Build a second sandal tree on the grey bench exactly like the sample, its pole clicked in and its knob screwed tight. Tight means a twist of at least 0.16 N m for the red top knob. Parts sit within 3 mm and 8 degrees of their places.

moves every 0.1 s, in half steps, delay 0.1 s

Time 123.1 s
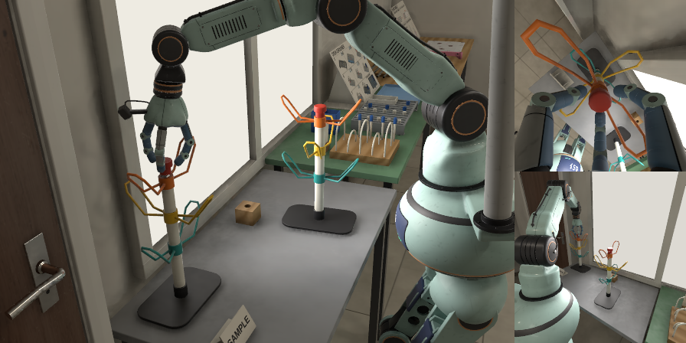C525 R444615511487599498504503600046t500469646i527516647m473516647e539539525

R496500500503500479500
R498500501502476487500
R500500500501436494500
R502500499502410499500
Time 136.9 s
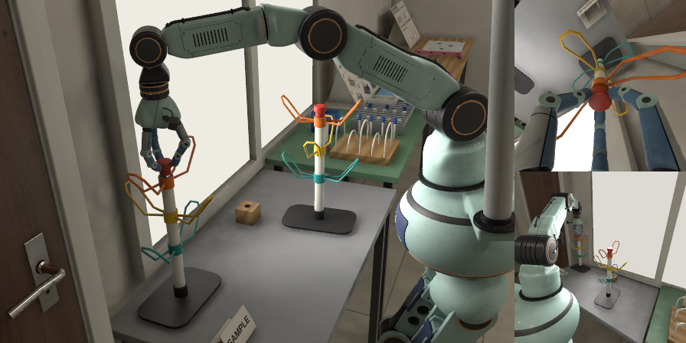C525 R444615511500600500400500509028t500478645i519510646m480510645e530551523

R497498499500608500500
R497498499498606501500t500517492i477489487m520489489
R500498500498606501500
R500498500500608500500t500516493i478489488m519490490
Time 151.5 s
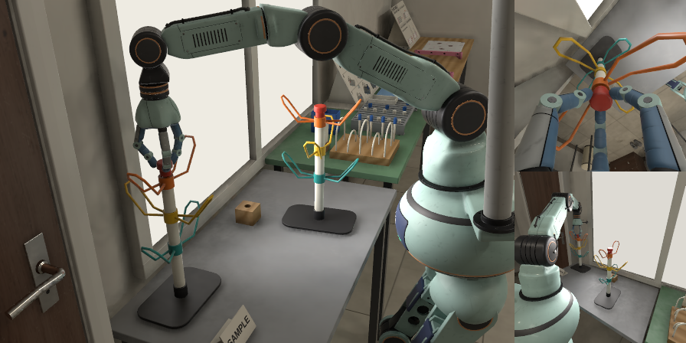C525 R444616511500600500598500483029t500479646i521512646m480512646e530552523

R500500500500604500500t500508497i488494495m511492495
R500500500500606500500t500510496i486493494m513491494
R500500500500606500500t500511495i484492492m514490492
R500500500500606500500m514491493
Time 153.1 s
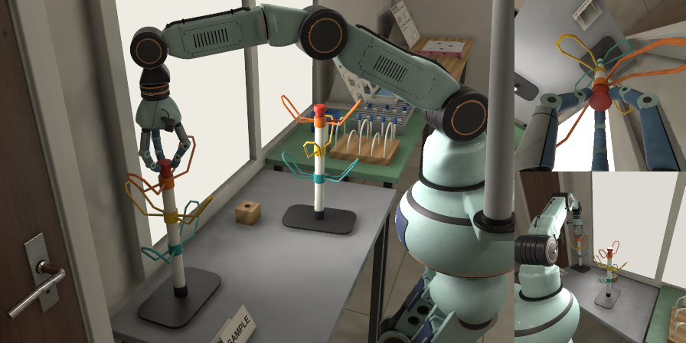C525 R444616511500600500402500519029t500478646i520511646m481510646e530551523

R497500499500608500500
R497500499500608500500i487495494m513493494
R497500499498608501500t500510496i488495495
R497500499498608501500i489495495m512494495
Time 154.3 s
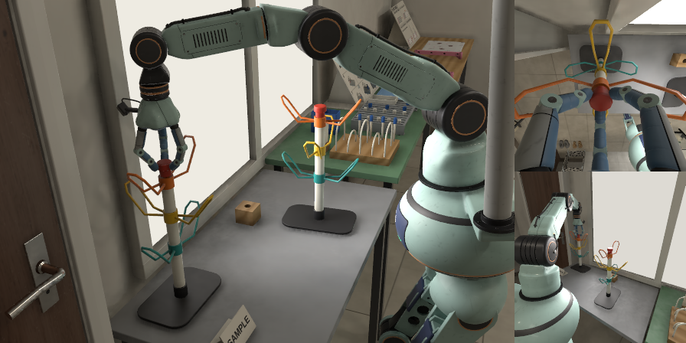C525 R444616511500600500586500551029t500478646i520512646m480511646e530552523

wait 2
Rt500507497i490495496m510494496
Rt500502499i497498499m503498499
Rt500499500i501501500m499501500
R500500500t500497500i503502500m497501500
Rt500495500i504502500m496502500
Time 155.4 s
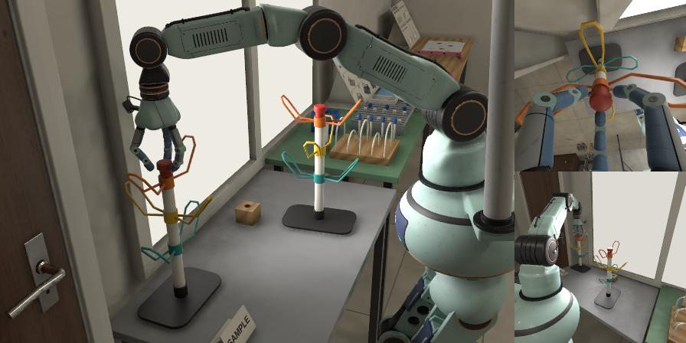C525 R444616511500600500591500542044t500470646i526515646m474515646e530552523

R500500500500454500500
R500500500501414502500
R500500500501394502500
R500500500500392500500
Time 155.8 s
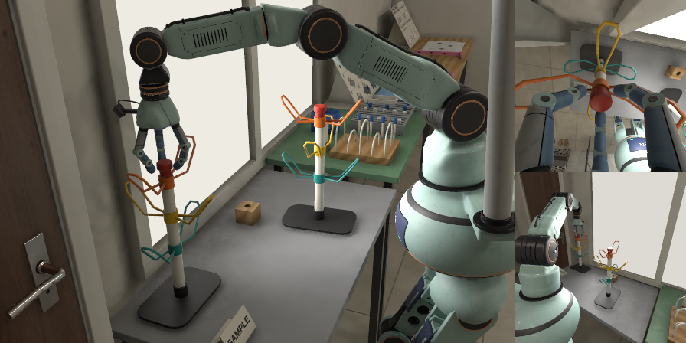C525 R444616511500600500564500576046t500469647i527515647m473515646e530551523

R500500500500392500500
R500500500500392500500
R500500500500390500500
R500500500500392500500
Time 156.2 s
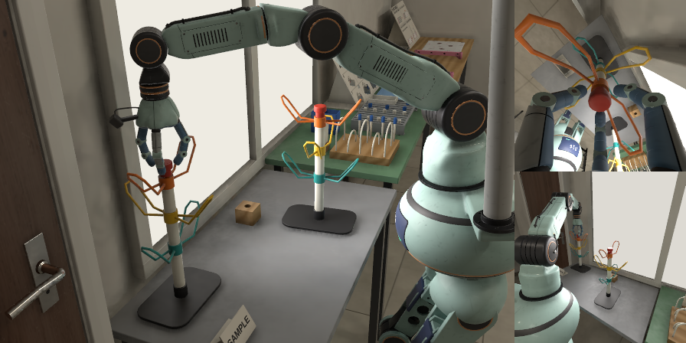C525 R444616511500600500488500599046t500469647i527515647m473516646e530551523

R500500500500392500500
R500500500501390502500
R500500500501390502500
R500500500500392500500
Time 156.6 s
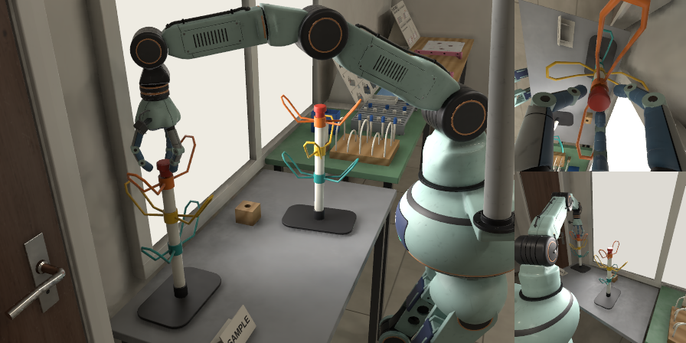C525 R444616511500600500419500558046t500469647i527515647m473516646e530551523

R500500500500392500500
R500500500500392500500
R500500500502392499500
R500500500502398499500
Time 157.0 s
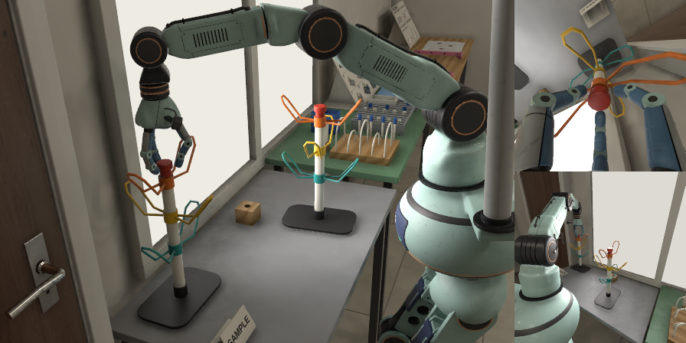C525 R444616511500600500402500481046t500469647i527515647m473516646e530551523

R500500500500436500500
hold
hold
R500500500500500500500t500505500i495497500m504498501
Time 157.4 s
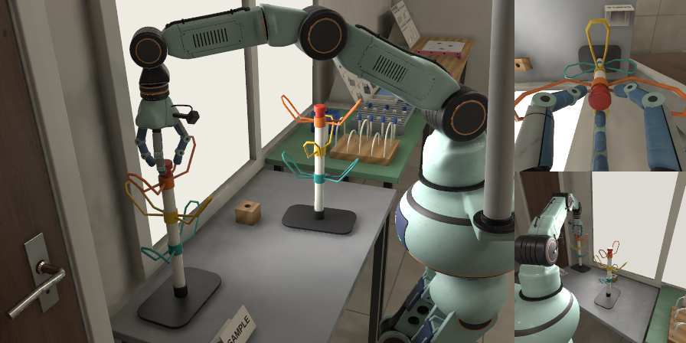C525 R444616511500600500416500445046t500469647i527515647m473516646e530552523

hold
Rt500506500i495497500m504497500
Rt500502499i498499499
Rt500509497i488494495m512493495
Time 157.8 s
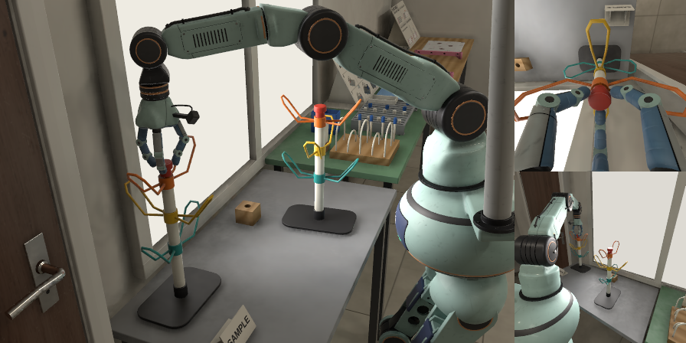C525 R444616511500600500416500445036t500474647i522513647m477513647e530552523

Rt500517493i479488489m521488489
Rt500521490i475486485m524486485
Rt500519491i478487487m521488488
R500498500500508500500t500516493i480488489m519490490
R500498500500542500500i481489490m518490491
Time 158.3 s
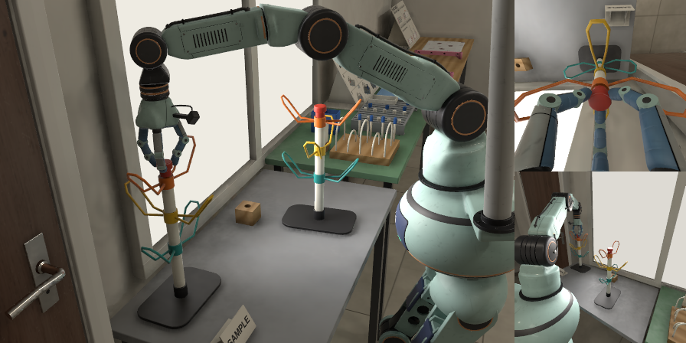C525 R444616511500600500416500445028t500477646i519511645m482510645e530552523

R500500500500578500500t500515493m517490491
R500500500500596500500i481490490m516490491
R500500500500598500500t500519491i477487486m521487487
R499500498500600500500t500528484i466481475m532481476
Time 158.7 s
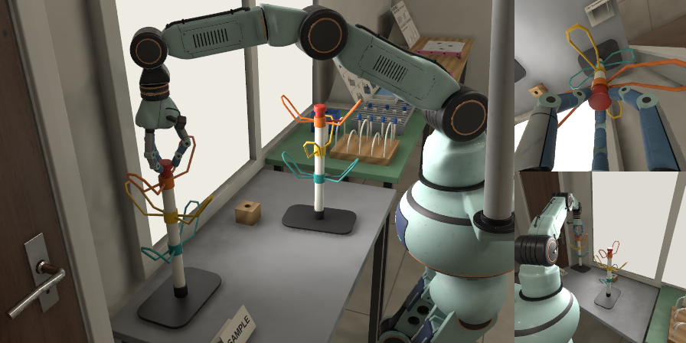C525 R444616511500600500400500491028t500477646i519511645m482511645e530551523

R499498498500600500500t500530483i465480473m533480474
R500498500500600500500
R500498500498598501500
R500498500498598501500m534480474
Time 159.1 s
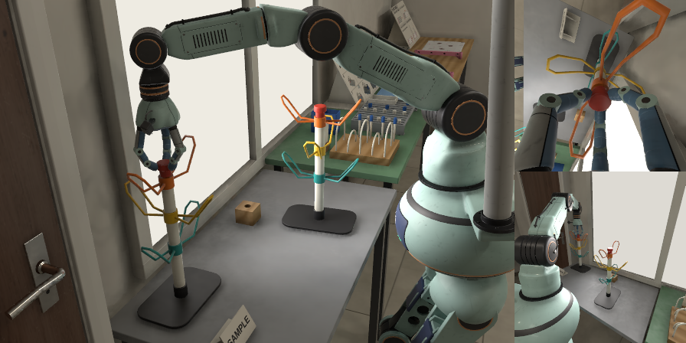C525 R444616511500600500422500563027t500478646i518510645m482510645e530552523

R499498498500592500500
R499498498500558500500
R497500499500522500500i462484473m529477475
R497500499
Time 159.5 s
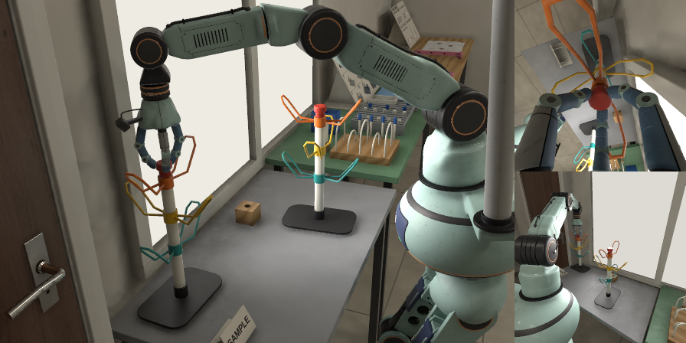C525 R444616511500600500472500596027t500478645i522507645m486513645e530551523

hold
Ri461486473m527475476
R497500499500510500500
R497500499500518500500i460486472m526475476
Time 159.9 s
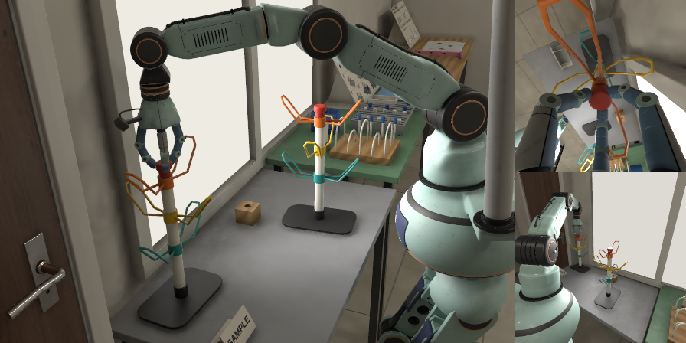C525 R444616511500600500474500597027t500478645i521508645m485513645e530551523

R497500499500514500500
hold
Rt501529482m526474475
hold
R500500500500502500500
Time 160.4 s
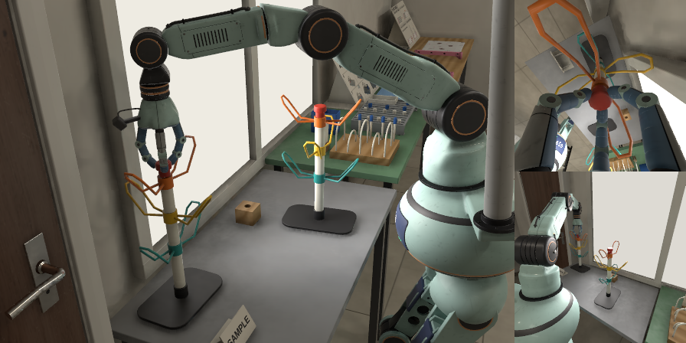C525 R444616511500600500482500598027t500478645i521508645m485512645e530551523

R500500500500510500500t501529483i460487472m526473476
R497500499500518500500
R497500499500516500500
Rt501529483i459488472m524471476
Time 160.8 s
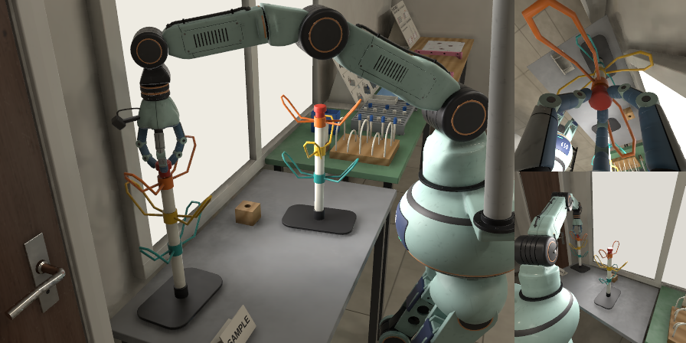C525 R444616511500600500489500599027t500478645i522508645m486513645e530551523

R498500501
Rt501529483i458490472m523470476
Rt501523488i466488479m522477481
Rt500508497i487497496m507492496
Rt500499500i501500500m499500500
Rt500497500i502502500m497501500
Rt500496500i504503500m496502500
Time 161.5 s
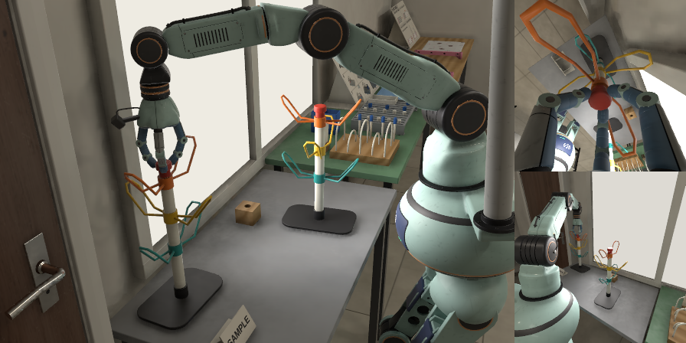C525 R444616511500600500490500600031t500476646i523507646m484515645e530551523

Rt500492500i506507500m490503500
Rt500491500i505507501m488503501
Rt500495500m491501501
R500496500m496500501
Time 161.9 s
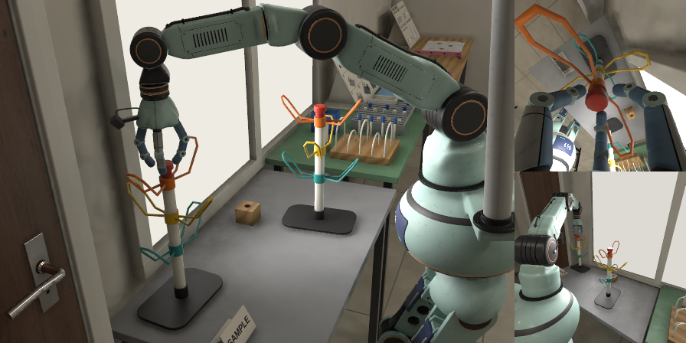C525 R444616511500600500491500600049t500466646i528514646m473517646e530551523

R500474500t500501500i500502500
R504452500
R517440501
R534436505
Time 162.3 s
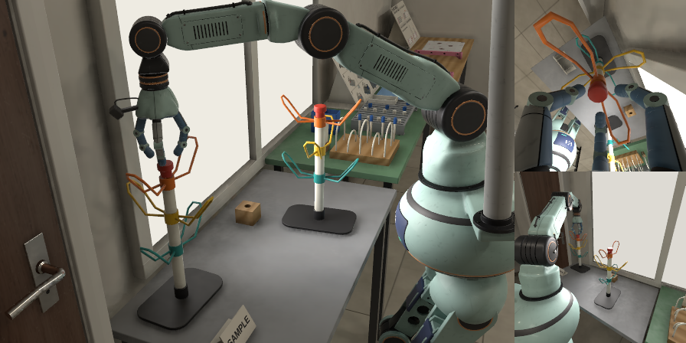C525 R445609511500600500491500600050t500467646i528516647m471517647e530551523

R555444509t500500501
R569452509
R564462508
R545474505
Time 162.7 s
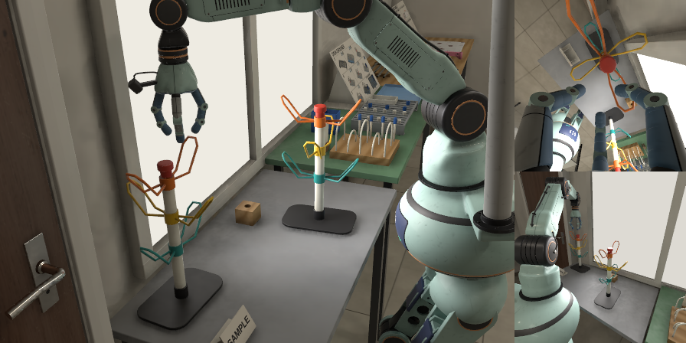C525 R457597513499600500491500600050t500467647i528517647m471517647e541536525

R523486502
hold
hold
hold
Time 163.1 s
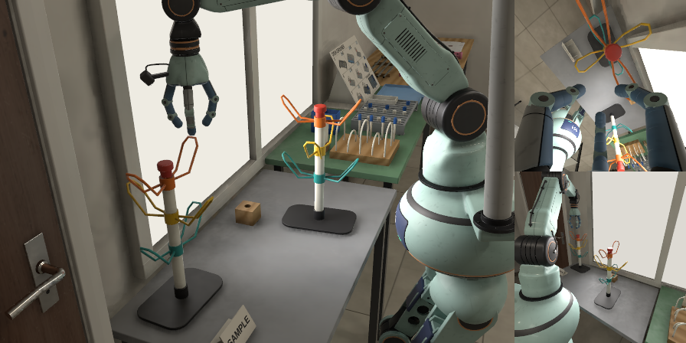C525 R461595513500600500491500600050t500467647i528517647m471517647e547530526

hold
hold
hold
hold
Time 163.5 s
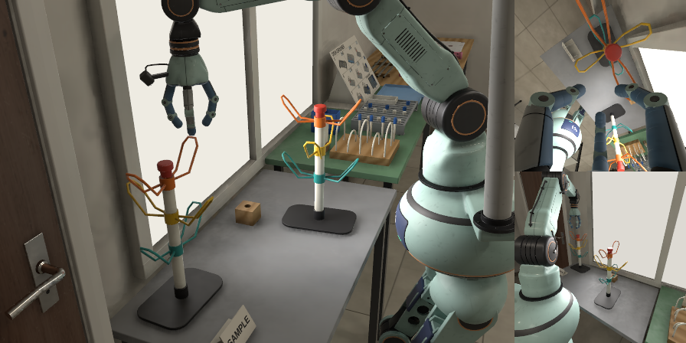C525 R461595513500600500491500600050t500467647i528517647m471517647e547530526

hold
hold
hold
hold
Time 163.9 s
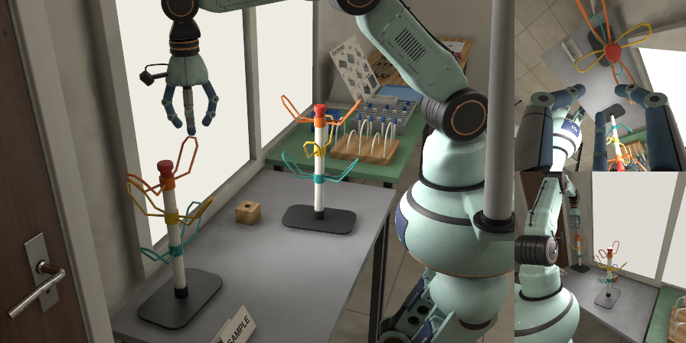C525 R461595513500600500491500600050t500467647i528517647m471517647e547530526

done
